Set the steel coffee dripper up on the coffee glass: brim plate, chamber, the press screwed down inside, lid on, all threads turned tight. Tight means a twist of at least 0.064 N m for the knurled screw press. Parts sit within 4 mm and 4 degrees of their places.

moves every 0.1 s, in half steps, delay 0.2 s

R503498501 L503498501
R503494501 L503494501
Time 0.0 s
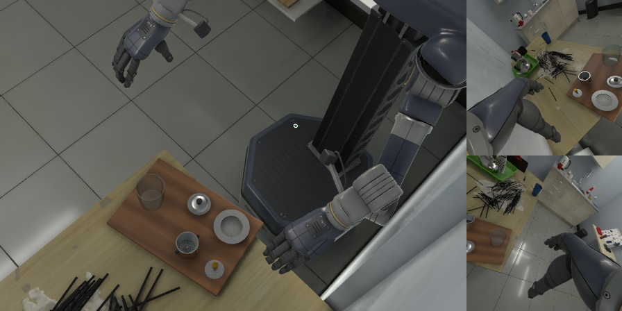C563 R476758434500600500419500441096t515488623i521606624m504606625r487607622l472604602e498751514 L555769336493600502587505548096t515512623i521394624m504394625r487393622l472396602e610786368

R503480501e499482498 L501480502e500482500
R501464502e500466500 L501464502e500464500
R501452502e499456498 L503452501e497454499
R504450503e498454496 L504450503e496454497
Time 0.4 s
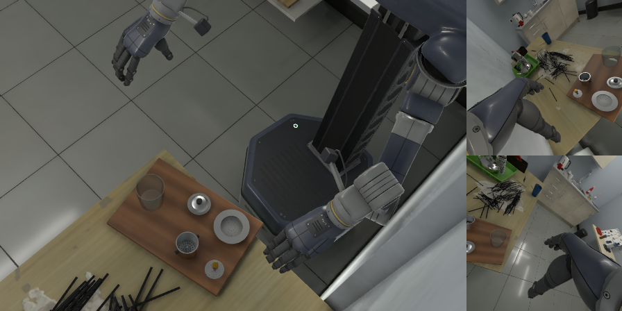C563 R476755434500600500419500441096t515488623i521606624m504606625r487607622l472604602e498749514 L555765336493600502587505548096t515512623i521394624m504394625r487393622l472396602e610784367

R503454501e498456496 L501454502e497456499
R500456500e499458498 L501456502e499458498
R501460502e499462498 L503460501e500460500
R503468501e503468501 L503470501e503468505
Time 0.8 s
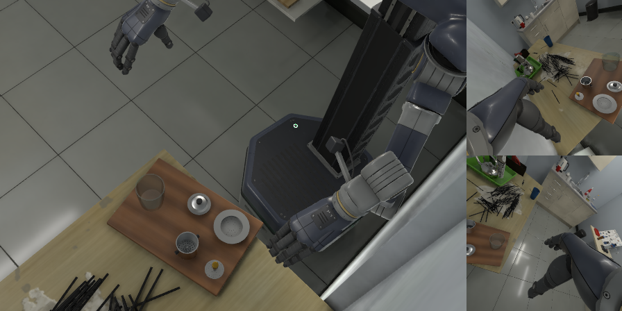C563 R476743434500600500419500441096t515488623i521606624m504606625r487607622l472604602e498737514 L555754336493600502587505548096t515512623i521394624m504394625r487393622l472396602e609772367

Re501482502 L503484501e503482507
hold
hold
hold
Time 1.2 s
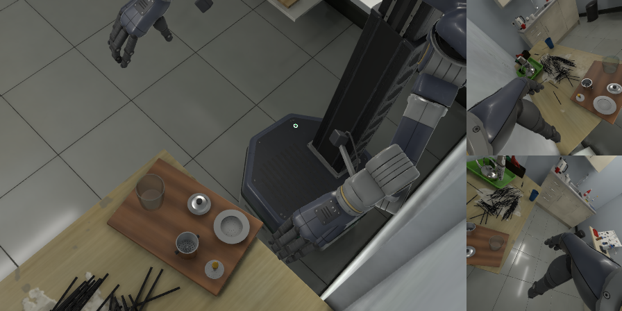C563 R476739434500600500419500441096t515488623i521606624m504606625r487607622l472604602e498732514 L555750336493600502587505548096t515512623i521394624m504394625r487393622l472396602e610768368

L501498502
hold
B505499500
B516496500
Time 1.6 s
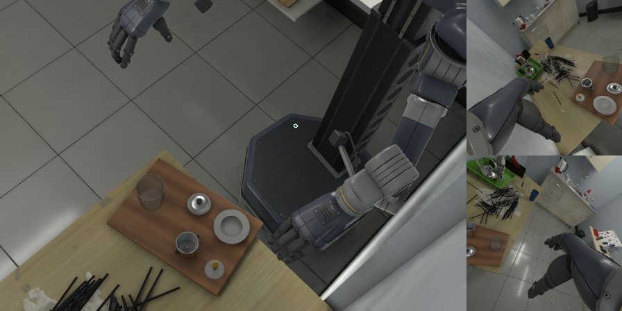C563 R476739434500600500419500441096t515488623i521606624m504606625r487607622l472604602e498732514 L555750336493600502587505548096t515512623i521394624m504394625r487393622l472396602e610768368

B528494500
B537492500
B543490500
B546489501
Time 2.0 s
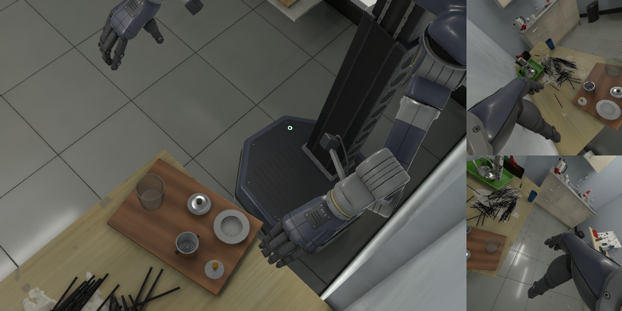C563 R466739429500600500419500441096t515488623i521606624m504606625r487607622l472604602e488732509 L545750332493600502587505548096t515512623i521394624m504394625r487393622l472396602e599768363

B546490501
B542491500
B535492500
B527494500
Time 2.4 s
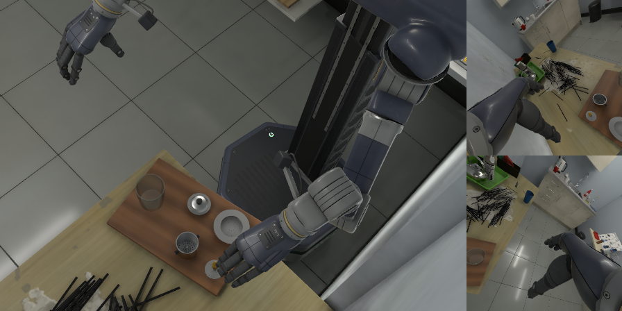C563 R448740421500600500419500441096t515488623i521606624m504606625r487607622l472604602e473732503 L527750324493600502587505549096t515512623i521394624m504394625r487393622l472396602e585768357

B516497500
hold
hold
B500500500
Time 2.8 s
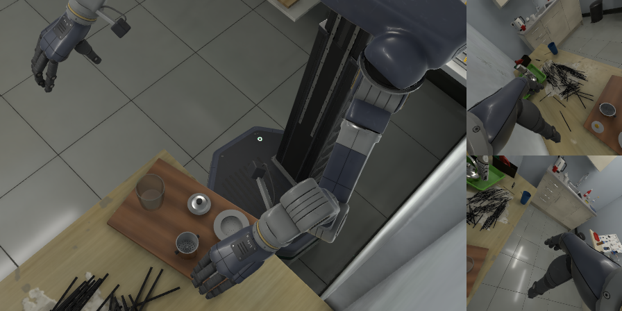C563 R438740417501600500419501441096t515488623i521606624m504606625r487607622l472604602e462732498 L518750320494600502587504549096t515512623i521394624m504394625r487393622l472396602e574768352

hold
Li501500500m501500500r500516501l500505502
R495504498 Li502500500r500543492l502529507
Li502500500m502500500r502562465l506558491
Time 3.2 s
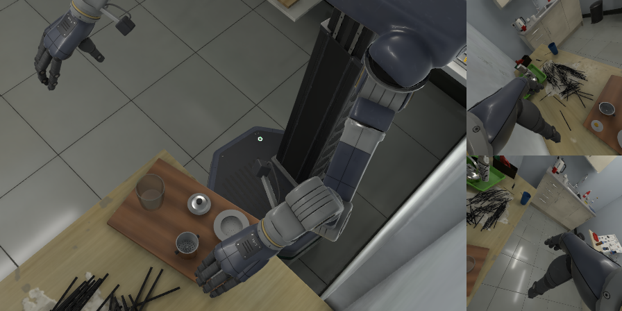C563 R440739418500600500419500441096t515488623i521606624m504606625r487607622l472604602e462732498 L519750320493600502587505549096t515512623i521394624m504394625r487394622l472396602e574768352

Lr503548448l507558463
Ll505533455
Ll501507467
Ll500500489
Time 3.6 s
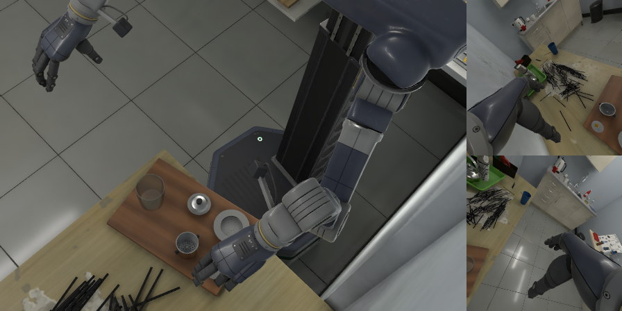C563 R439739418500600500419500441096t515488623i521606624m504606625r487607622l472604602e462732498 L519750320493600502587505549096t515512623i523394624m506394625r490459580l479460582e573768352

Lr500499495l500500495
hold
Ri501500500m501500500r500484501l500495502
Ri502500500r500456492l502471507
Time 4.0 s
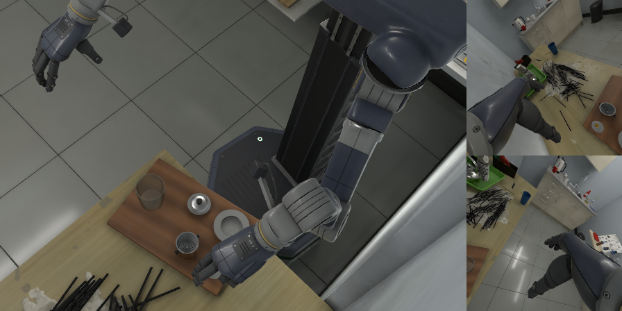C563 R439739417500600500419500441096t515488623i521606624m504606625r487607622l472604602e462732498 L518750320493600502587505549096t515512623i523394624m506394625r490460568l479461561e573768352

Ri502500500m502500500r502438465l506442491
Rr503452448l507442463
Rr502478457l505467455
Rr501497480l501493467
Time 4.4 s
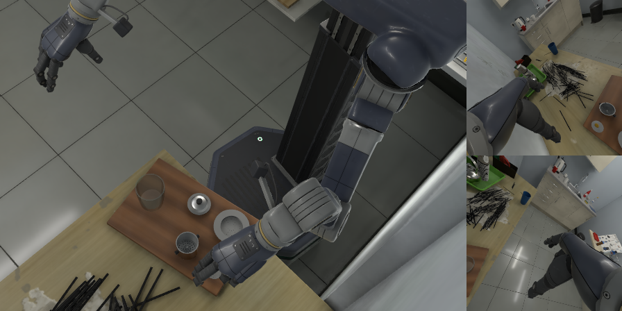C563 R439739417500600500419500441096t515488623i523606624m506606625r489543590l478546594e462732498 L519750320493600502587505549096t515512623i523394624m506394625r490460566l478461560e573768352

Rr500500495l500500489
R503500501r500500498l501500498
R515510495r500501497l500500498
R531524487r500501497
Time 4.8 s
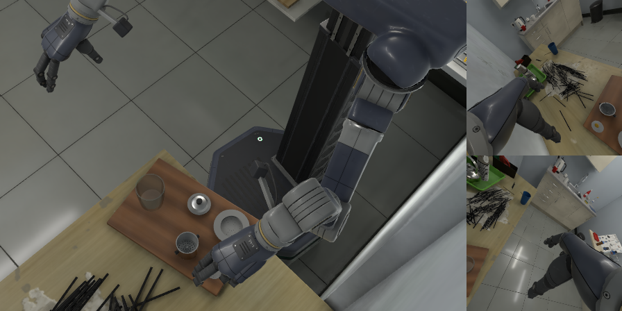C563 R439739417500600500419500441096t515488623i523606624m506606625r490540569l479539562e462732498 L519750320493600502587505549096t515512623i523394624m506394625r490460566l478461560e573768352

R547540477r500500498l500500498
R561554470r500500499
R570562466
R573564462e508530470
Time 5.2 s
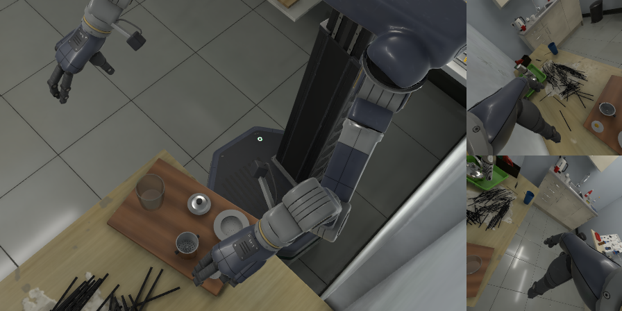C563 R447746413500600500419500441096t515488623i523606624m506606625r490540566l479539560e462736496 L519750320493600502587505549096t515512623i523394624m506394625r490460566l478461560e573768352

R573564462e508528467
R572564465e511530463
R572564465e512532461
R572564465e515532457
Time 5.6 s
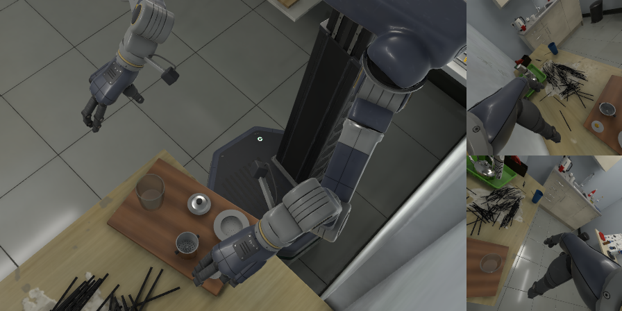C563 R464763404500600500419500441096t515488623i523606624m506606625r490540566l479539560e465745488 L519750320493600502587505549096t515512623i523394624m506394625r490460566l478461560e573767352

R574564464e517530456
R574564464
R572564465
R572564465
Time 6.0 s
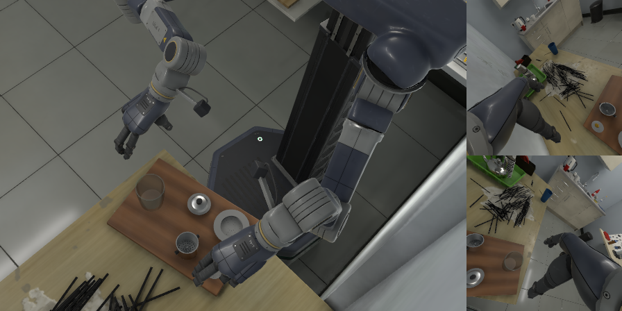C563 R478776396500600500419500441096t515488623i523606624m506606625r490540566l479539560e467750480 L519750320493600502587505549096t515512623i523394624m506394625r490460566l478461560e573767351

R572564465
R572564465498500501500e530522452
R572564465e532520451
R572564465e538522450
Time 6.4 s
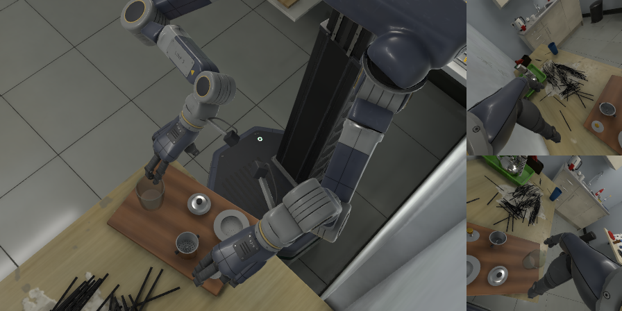C563 R496792387500600500419500441096t515488623i523606624m506606625r490540566l479539560e475758466 L519750320493600502587505549096t515512623i523394624m506394625r490460566l478461560e573767352

R570564466
R570564466
R572564465
R572562465e552514451
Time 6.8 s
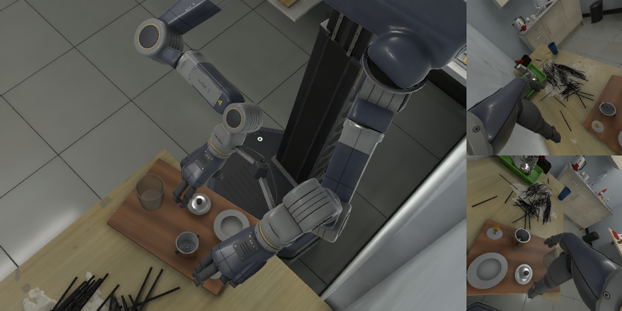C563 R512807378500600500419500441096t515488623i523606624m506606625r490540566l479539560e484763455 L519750320493600502587505549096t515512623i523394624m506394625r490460566l478461560e573767352

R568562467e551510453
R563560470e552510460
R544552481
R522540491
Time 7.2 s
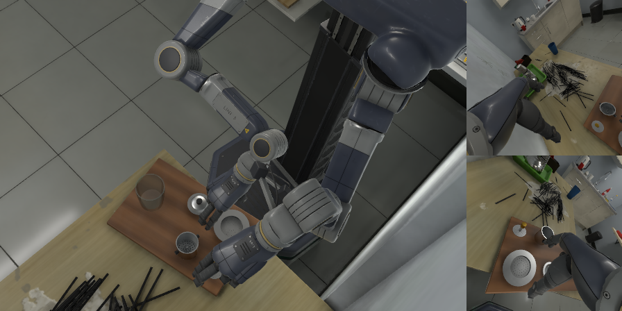C563 R525820371499600500419500441096t515488623i523606624m506606625r490540566l479539560e493766447 L519750320493600502587505549096t515512623i523394624m506394625r490460566l478461560e573768352

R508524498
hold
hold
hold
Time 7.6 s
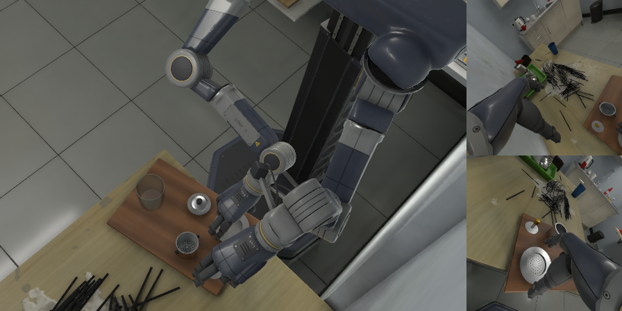C563 R530827368500600500419500441096t515488623i523606624m506606625r490540566l479539560e500768443 L519750320493600502587505549096t515512623i523394624m506394625r490460566l478461560e573768352

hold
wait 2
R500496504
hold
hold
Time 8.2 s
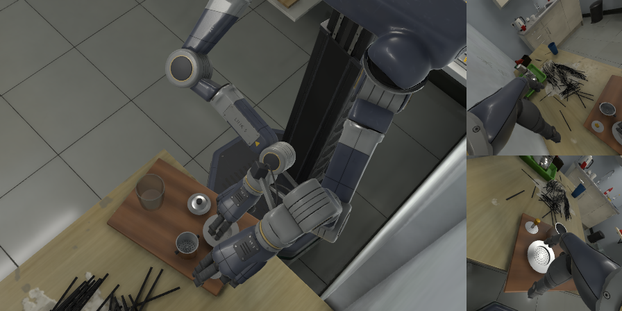C563 R530827368500600500419499441096t515488623i523606624m506606625r490540566l479539560e500768443 L519750320493600502587505549096t515512623i523394624m506394625r490460566l478461560e573768352

R496500500501492502500
R492500497501484502500
R488500497500476500500
R484500494500468500500e466490521
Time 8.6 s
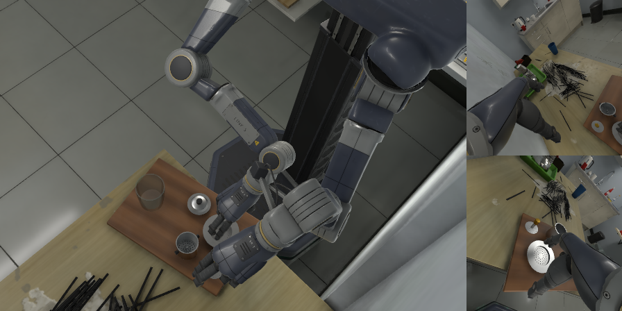C563 R530827368499600500421499439096t515488623i523606624m506606625r490540566l479539560e499768444 L519750320493600502587505549096t515512623i523394624m506394625r490460566l478461560e573768352

R481500493498464501500e463486520
R481500493498464501500
R484500494499466498500
R484500494499468498500
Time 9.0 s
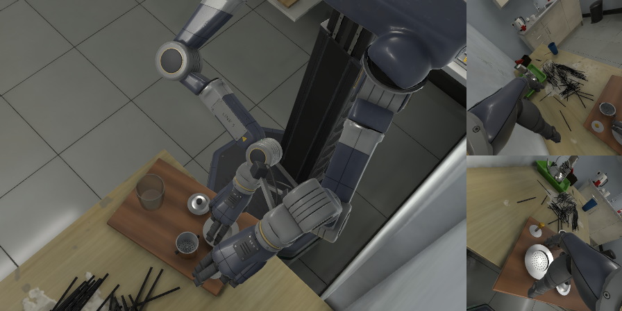C563 R526827367499600500437499423096t515488623i523606624m506606625r490540566l479539560e493766448 L519750320493600502587505549096t515512623i523394624m506394625r490460566l478461560e573767352

R487498495500476500500
R492498497500484500500
R496500500500492500500
hold
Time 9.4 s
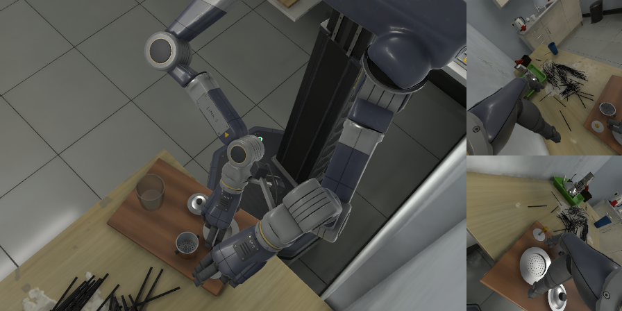C563 R522828365499600499458499409096t515488623i523606624m506606625r490540566l479539560e487764452 L519750320493600502587505549096t515512623i523394624m506394625r490460566l478461560e573768352

hold
R502514504
R504530503499500498500
R504530503e506506499
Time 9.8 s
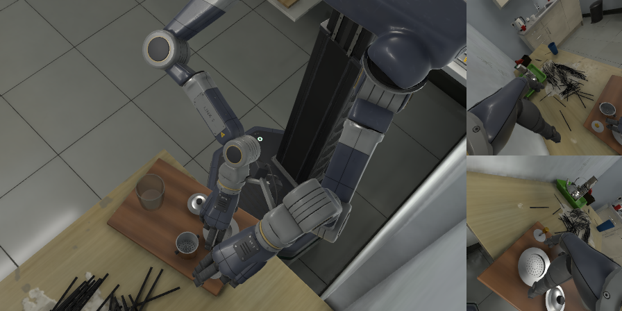C563 R522828365499600500460499408096t515488623i523606624m506606625r490540566l479539560e486763452 L519750320493600502587505549096t515512623i523394624m506394625r490460566l478461560e573768352

R501522502
R501512502
R502504504
hold
